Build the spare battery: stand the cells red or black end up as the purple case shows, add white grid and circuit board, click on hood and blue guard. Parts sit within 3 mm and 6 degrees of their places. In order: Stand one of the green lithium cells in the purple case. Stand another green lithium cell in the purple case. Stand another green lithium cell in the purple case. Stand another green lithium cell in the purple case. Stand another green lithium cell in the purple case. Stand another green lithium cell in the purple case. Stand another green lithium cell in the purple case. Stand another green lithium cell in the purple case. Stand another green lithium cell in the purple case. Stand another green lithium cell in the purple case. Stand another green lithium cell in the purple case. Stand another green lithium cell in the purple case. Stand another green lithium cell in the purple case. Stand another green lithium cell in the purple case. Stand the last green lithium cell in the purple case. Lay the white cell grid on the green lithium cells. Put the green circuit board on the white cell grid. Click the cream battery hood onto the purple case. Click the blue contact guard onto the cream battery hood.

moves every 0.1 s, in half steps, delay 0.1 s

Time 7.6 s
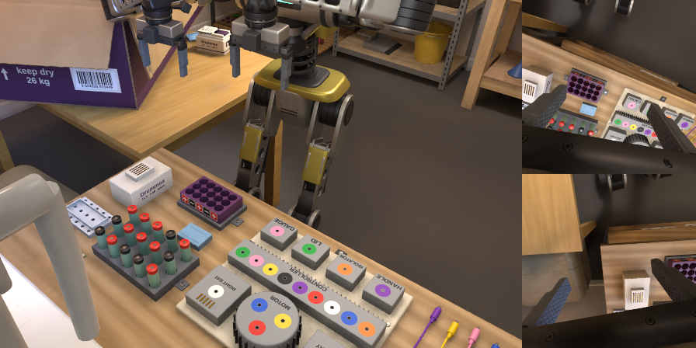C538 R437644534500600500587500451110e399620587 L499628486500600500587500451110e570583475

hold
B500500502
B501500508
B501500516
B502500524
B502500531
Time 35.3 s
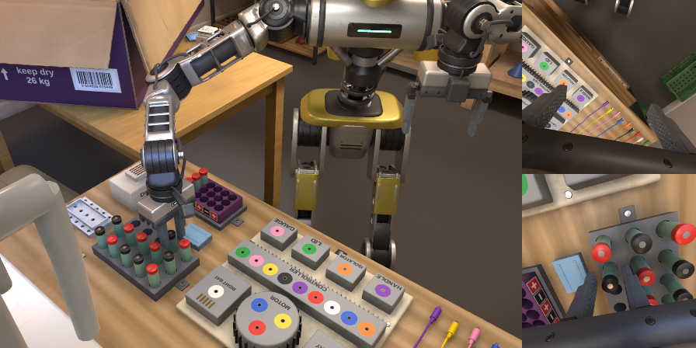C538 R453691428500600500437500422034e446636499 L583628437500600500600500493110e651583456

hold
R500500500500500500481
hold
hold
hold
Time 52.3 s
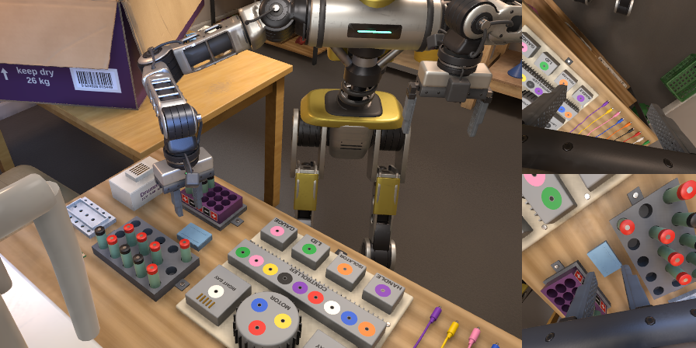C538 R462679435500600500418500442034e441630507 L583628437500600500600500493110e651584456

R501536423499462502500
R499552444499468502500
R499560474499478502500
R498550495
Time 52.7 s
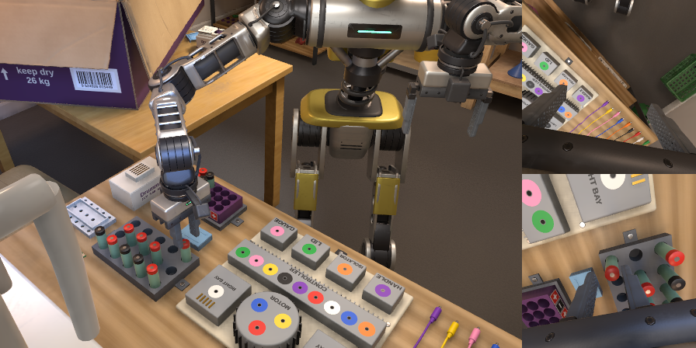C538 R462686421500600501435501424034e449635492 L583628437500600500600500493110e651584456

R497526501
R498504499498500499500
hold
hold
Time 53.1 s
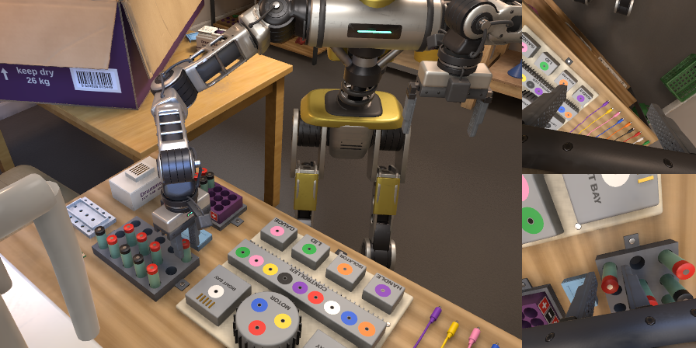C538 R462691421500600500437500422034e450637492 L583628437500600500600500493110e651584456

R500500500500500500481
hold
hold
hold
R500482500500500500494
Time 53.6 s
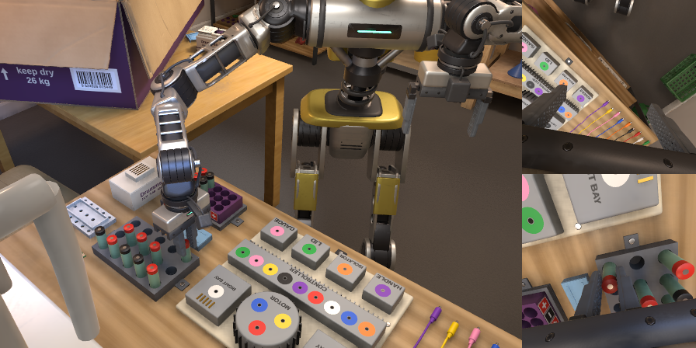C538 R462691421500600500437500422020e450637492 L583628437500600500600500493110e651584456

R500448500
R500414504
R504398517
R510410542
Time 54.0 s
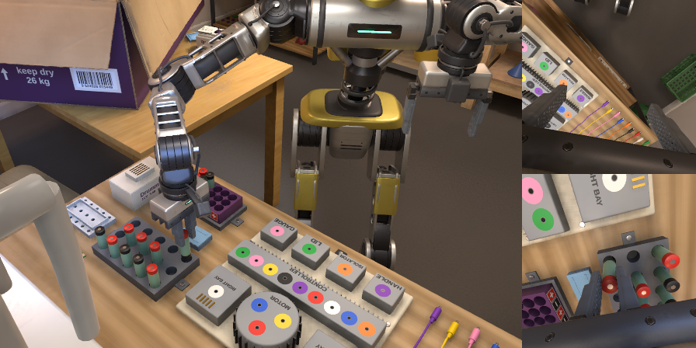C538 R462681421500600500437500422020e449634492 L583628437500600500600500493110e651584456

R516438572
R521470598
R523488609
R525498612
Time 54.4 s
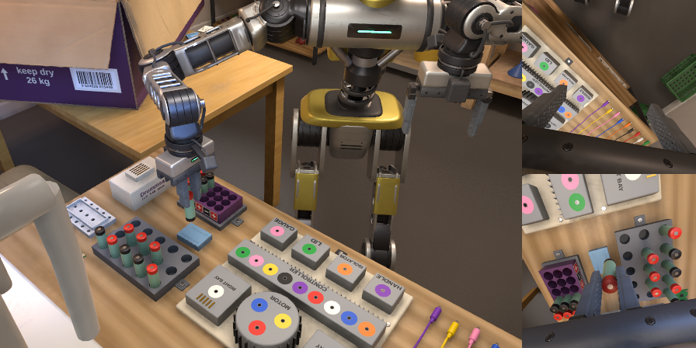C538 R465667435500600499437499422020e442627502 L583628437500600500600500493110e651584456

R526502612
R524514607
R521534599
R513552575
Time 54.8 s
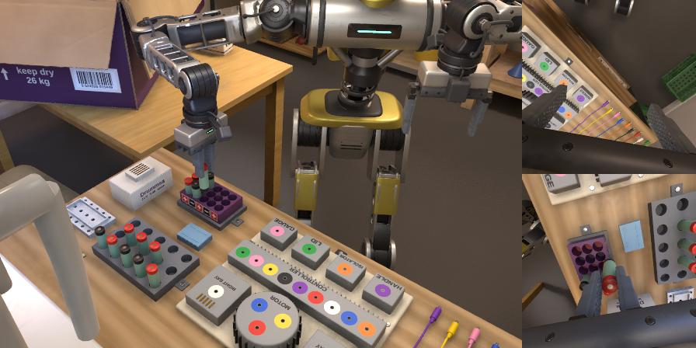C538 R470668458499600499437499422020e435616521 L583628437500600500600500493110e651584456

R504562540
R498552512
R497526501
R501506498
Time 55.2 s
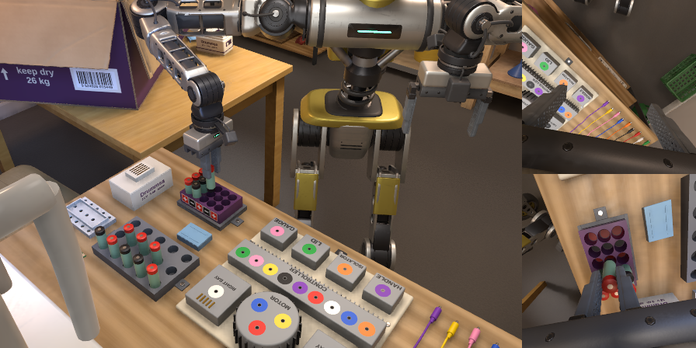C538 R471679469500600500437500422020e434608528 L583628437500600500600500493110e651584456

hold
R500500500
R497502501
R497508501
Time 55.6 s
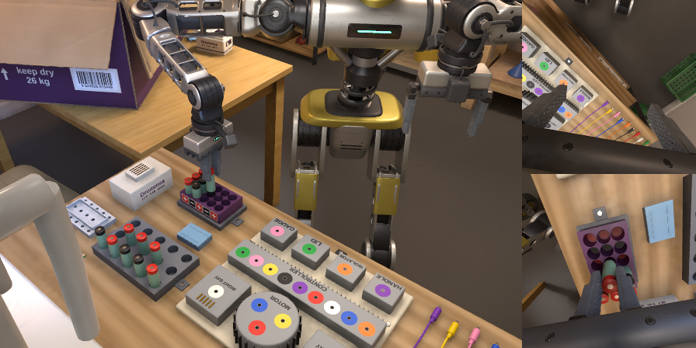C538 R471680468500600500437500422020e434609528 L583628437500600500600500493110e651584456

R499520502497500501500
R500534500
R500540500
R500538500
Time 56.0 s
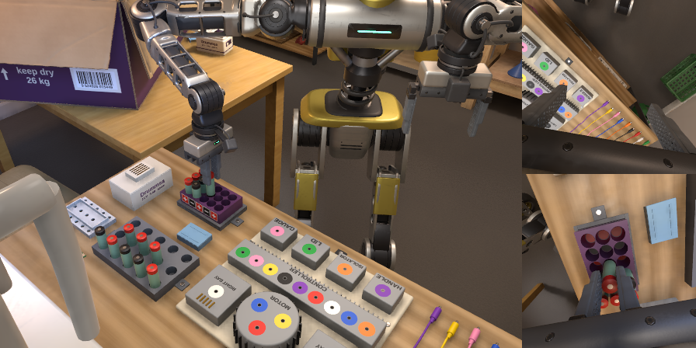C538 R471684469500600499437499422020e434610528 L583628437500600500600500493110e651584456

R500526500
R500512500
hold
hold
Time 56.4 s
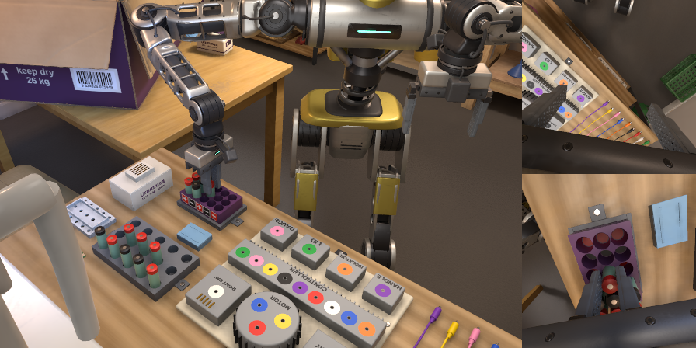C538 R471690469500600499437499422020e434612527 L583628437500600500600500493110e651584456

R500500500500500500510
R500500500500500500508
hold
hold
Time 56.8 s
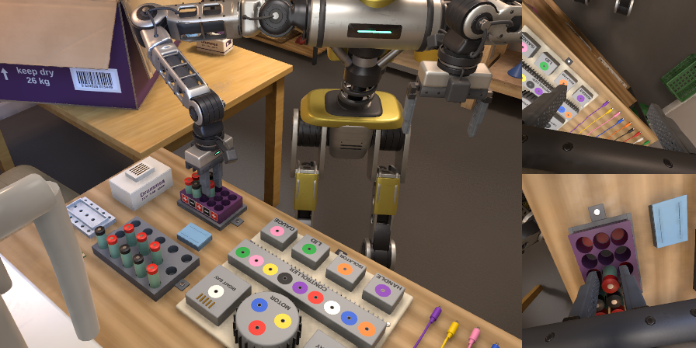C538 R471690469500600499437499422028e434612527 L583628437500600500600500493110e651584456

R498482499
R497452497
R485438477500500500506
R463450450
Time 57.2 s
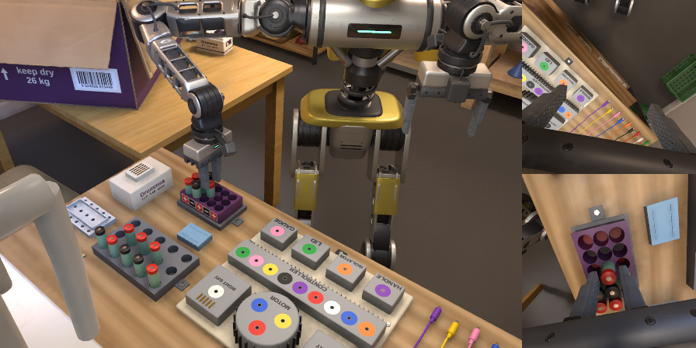C538 R470684468500600499437499422028e434610528 L583628437500600500600500493110e651584456

R444470428
R437488417
R436500414
R435504416502500501500
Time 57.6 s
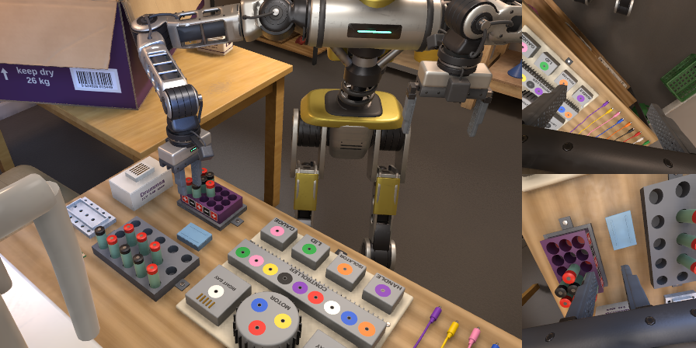C538 R459678452500600499437500422034e435617522 L583628437500600500600500493110e651584456

R435502416
R436504414
R438518419
R444538428
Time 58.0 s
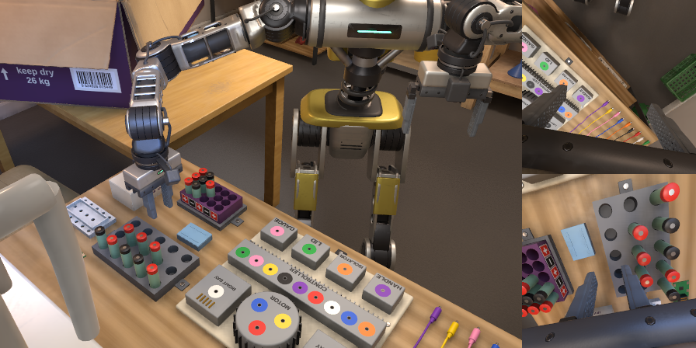C538 R445679435501600500437501422034e439627508 L583628437500600500600500493110e651584456

R459554449
R480560473
R494548493
hold
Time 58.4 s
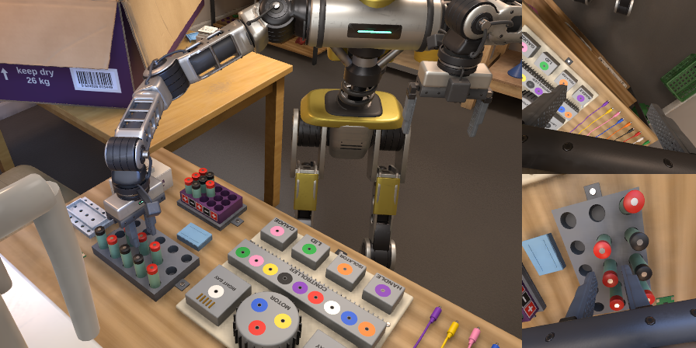C538 R438690426501600500437501422034e445633497 L583628437500600500600500493110e651584456

R499506502
R498500499
hold
hold
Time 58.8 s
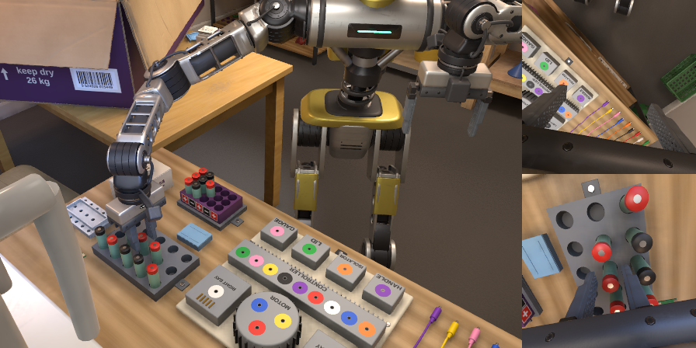C538 R438691426500600500437500422034e446634498 L583628437500600500600500493110e651584456

R500500500500500500481
hold
hold
hold
R500480500500498500494
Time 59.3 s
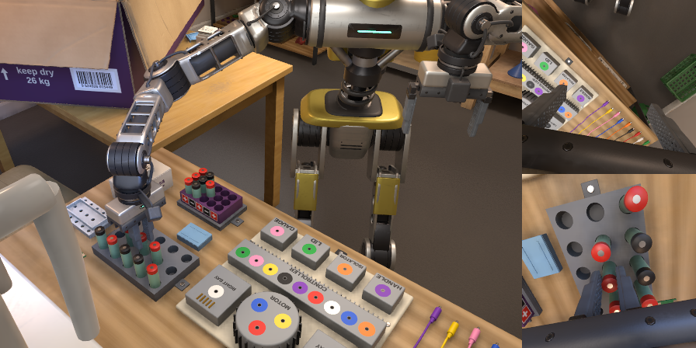C538 R438691426500600500437500422020e446634498 L583628437500600500600500493110e651584456

R500446500500492500500
R505414504500484500500
R512398513500476500500
R528410534500472500500
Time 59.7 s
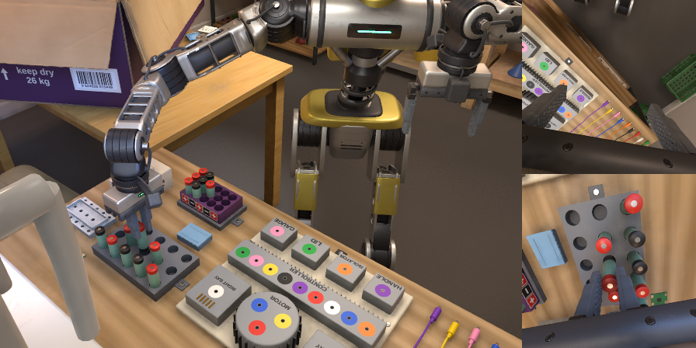C538 R438681426500600500442500419020e444630498 L583628437500600500600500493110e651584456

R547440562502470501500
R561470583503468499500
R569490590501468498500
R573498591501468498500
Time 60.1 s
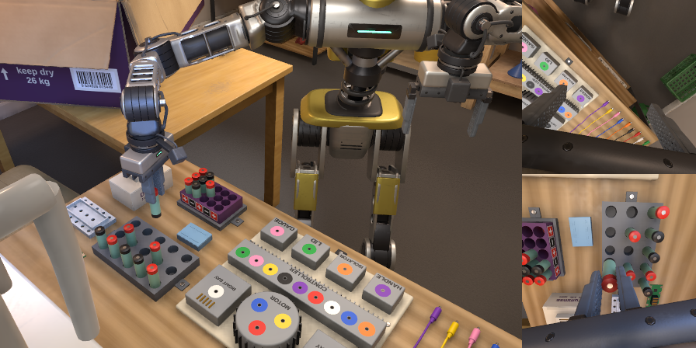C538 R447667438499600500461499408020e438623508 L583628437500600500600500493110e651584456

R573500591503468499500
R573502591503468499500
R573504591501468498500
R569514590501468498500
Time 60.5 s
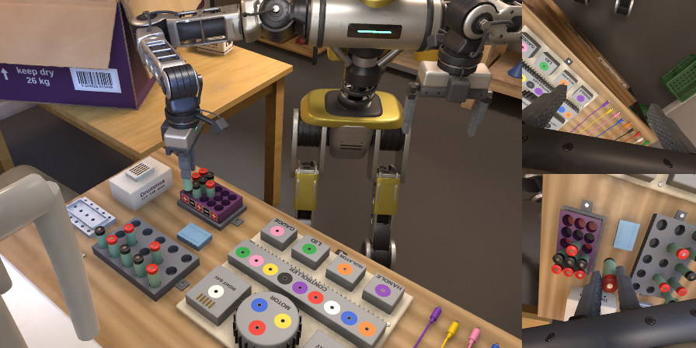C538 R462667457499600500484500401020e434614523 L583628437500600500600500493110e651584456

R563532583501470498500
R545550562501474496500
R519562530501482498500
R502554507501490498500
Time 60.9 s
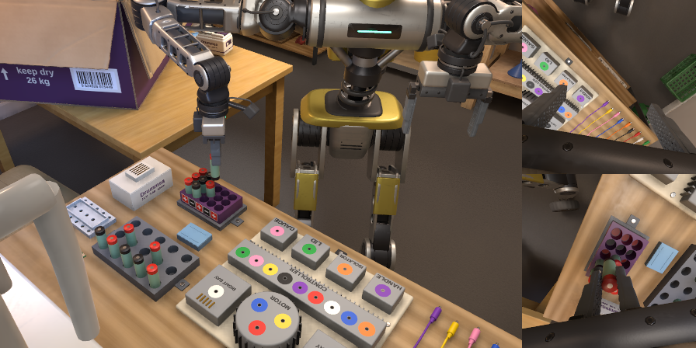C538 R475673473500600500506500400020e434604531 L583628437500600500600500493110e651584456

R498528499
hold
hold
hold
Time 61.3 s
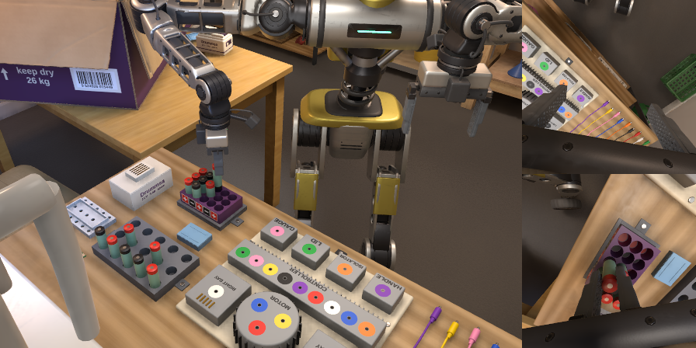C538 R475680474500600500511500401020e434605530 L583628437500600500600500493110e651584456

R498506499
R496514500
R497528501498500499500
R500538500
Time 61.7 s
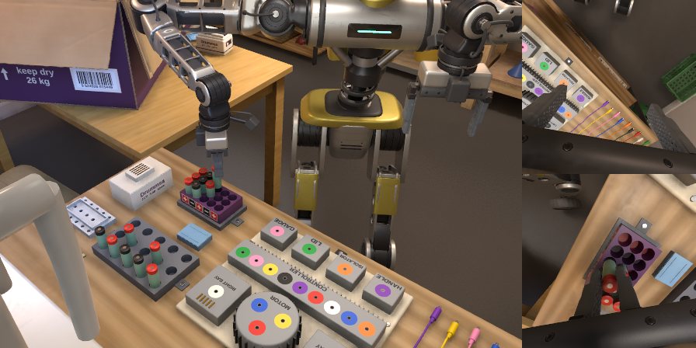C538 R474682474500600500511500401020e434605530 L583628437500600500600500493110e651584456

R500540500
R500534500
R500520500
hold
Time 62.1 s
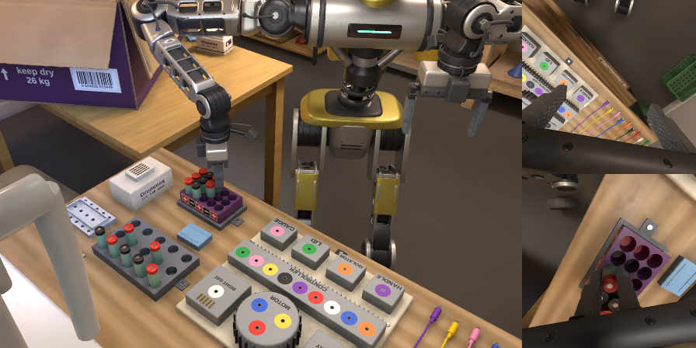C538 R475690474501600499511499401020e434609529 L583628437500600500600500493110e651584456

hold
R500500500500500500510
R500500500500500500508
hold
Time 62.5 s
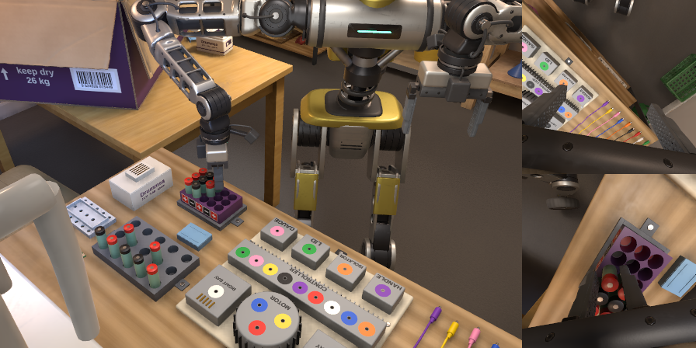C538 R475690474501600499510499401030e434609529 L583628437500600500600500493110e651584456

hold
R500494500
R499470497500504500500
R492444493500508500506
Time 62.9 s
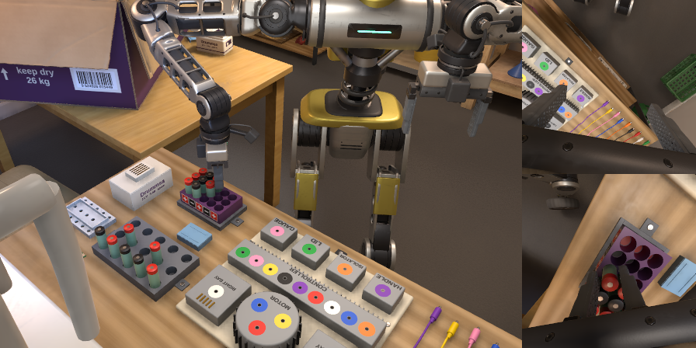C538 R475689474501600499510499401028e434609529 L583628437500600500600500493110e651584456

R470442472500518500500
R446456450502528501500
R433478434502532501500
R428494430500532500500
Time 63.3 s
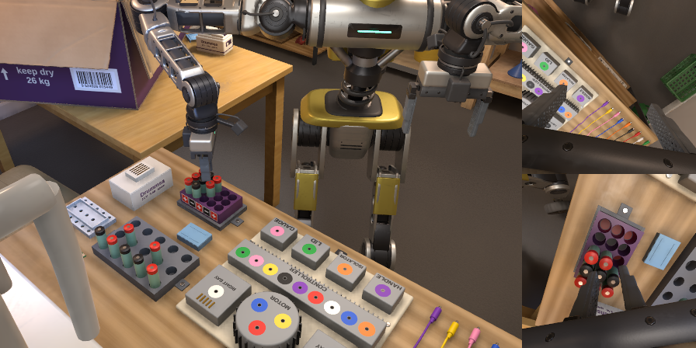C538 R467678467500600500495500400028e434606530 L583628437500600500600500493110e651584456

R426502430500532500500
R426502430499534502500
R426502430499534502500
R426502430499532502500
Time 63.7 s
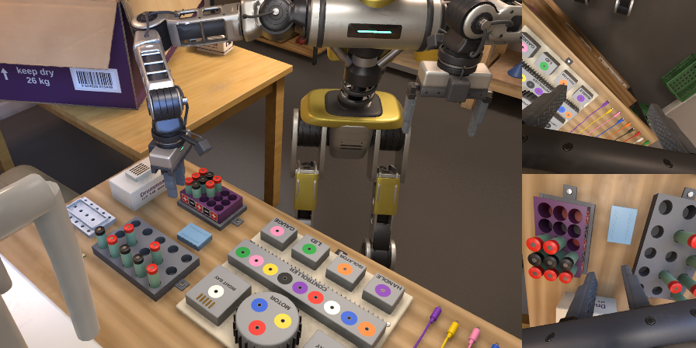C538 R451678452500600500471500404034e435615523 L583628437500600500600500493110e651584456

R426504430499532502500
R427508432499532502500
R433528439499532502500
R446548450501530503500
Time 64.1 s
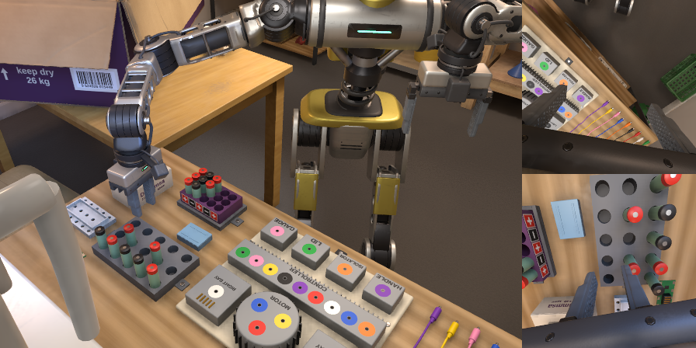C538 R436679437501600500449500414034e438625511 L583628437500600500600500493110e651584456

R469558469501522503500
R487554489499512502500
R496534499
hold
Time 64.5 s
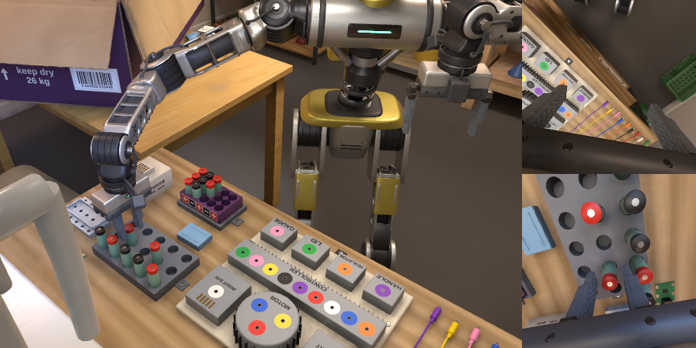C538 R430691432501600501437501422034e443631503 L583628437500600500600500493110e651584456

hold
hold
R500500500500500500481
hold
hold
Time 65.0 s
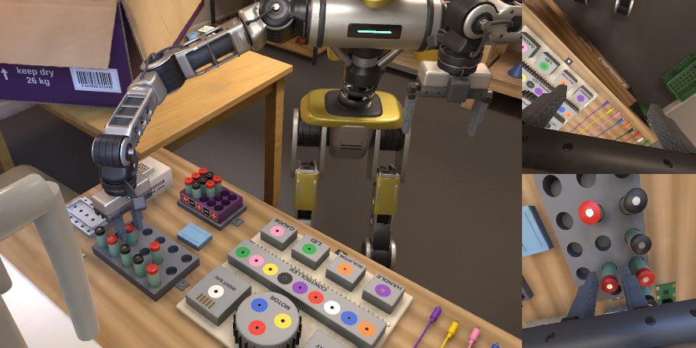C538 R430691432500600500438500422020e443632503 L583628437500600500600500493110e651584456

hold
R500494500500502500494
R500466500500506500500
R502430501500512500500
R509404505500522500500
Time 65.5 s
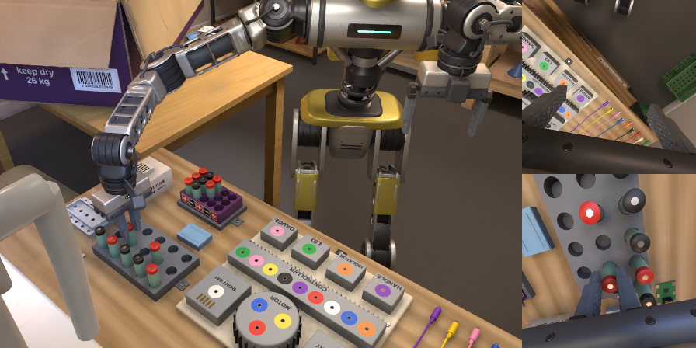C538 R430688432500600500436500423020e442631503 L583628437500600500600500493110e651584456

R520400516500532500500
R542422537500536500500
R567452555500538500500
R582480567501538498500
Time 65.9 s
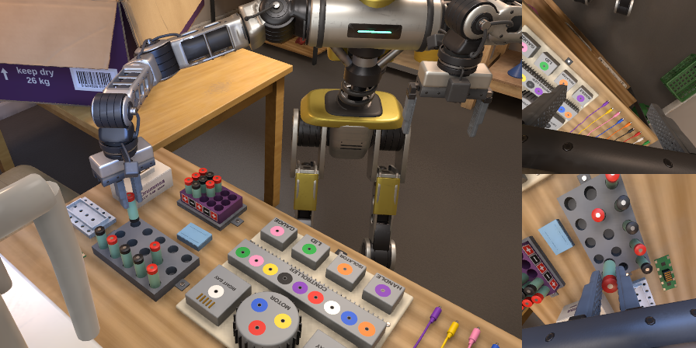C538 R435669436500600500421500438020e439624507 L583628437500600500600500493110e651584456

R587494571501538498500
R587500571501538498500
R587506571503538499500
R581524569501538498500
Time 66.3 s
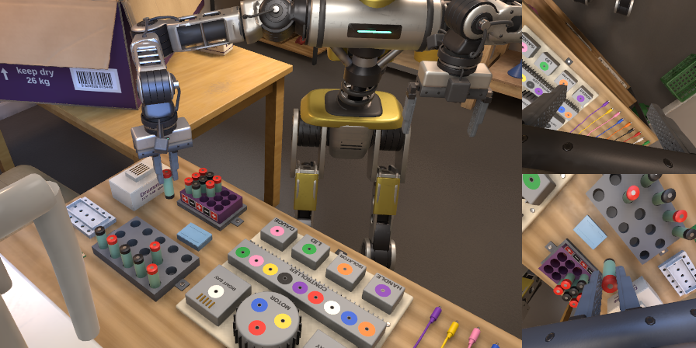C538 R452666450499600499407499462020e435617520 L583628437500600500600500493110e651584456

R569544562501536498500
R542558541501528498500
R515562516501516498500
R500540504
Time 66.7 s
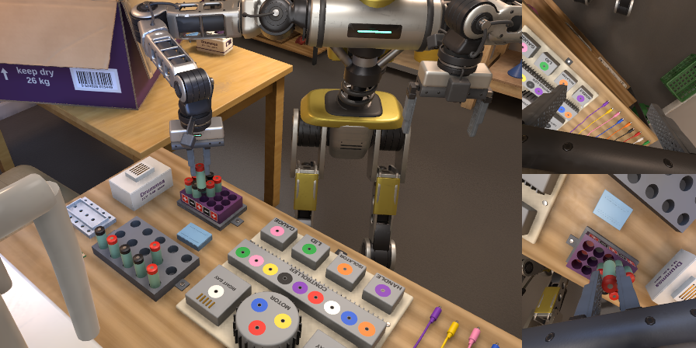C538 R466674463499600500401499486020e434611527 L583628437500600500600500493110e651584456

R499514502500502500500
R500500500
hold
hold
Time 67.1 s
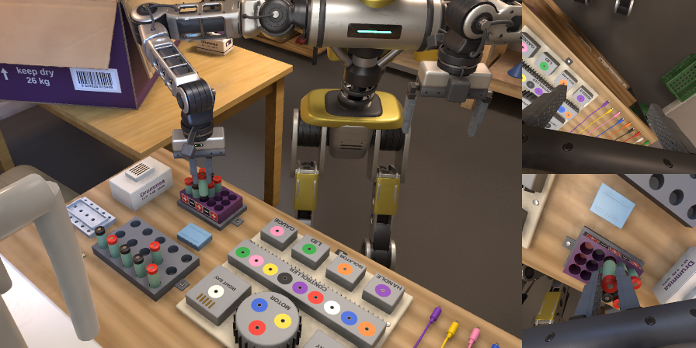C538 R466680463500600500401500489020e434612526 L583628437500600500600500493110e651584456

R500506500
R499516502499500502500
R499530502
R500540500
